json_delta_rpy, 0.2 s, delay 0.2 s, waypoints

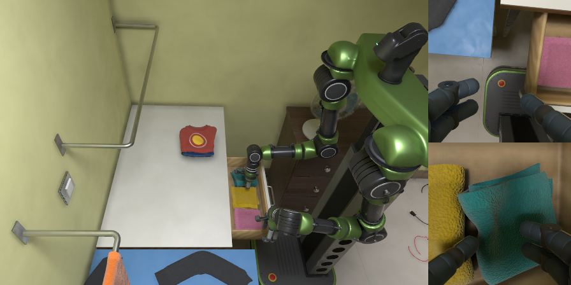R 332 -237 726, 5 -35 -94, -1 -94 35, 41, tips 0 -30 145, 12 28 146, -12 28 146. L 307 164 913, 14 0 -99, -1 -100 -1, 41, tips 0 29 145, 12 -28 147, -12 -28 146. Base. Camera 596 730 2075, -5 -68 -73, -100 3 5

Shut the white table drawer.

{"right": {"position": {"x": -0.8, "y": -1.3, "z": 37.9}, "rotation": {"roll": 3.2, "pitch": -1.6, "yaw": 0.4}, "thumb": {"thumb_x": 0.0, "thumb_y": -0.6, "thumb_z": 0.1}, "index": {"index_x": 0.0, "index_y": 0.6, "index_z": -0.1}, "middle": {"middle_x": 0.0, "middle_y": 0.3, "middle_z": 0.1}}, "left": {"position": {"x": 0.2, "y": -0.1, "z": -0.1}, "rotation": {"roll": 0.1, "pitch": 0.1, "yaw": 0.0}, "thumb": {"thumb_x": 0.0, "thumb_y": 0.7, "thumb_z": -0.2}, "index": {"index_x": 0.0, "index_y": 0.1, "index_z": 0.1}, "middle": {"middle_x": 0.0, "middle_y": 0.1, "middle_z": -0.1}}, "base": {"forward": -0.6, "left": 0.0, "turn_left": 0.0}}
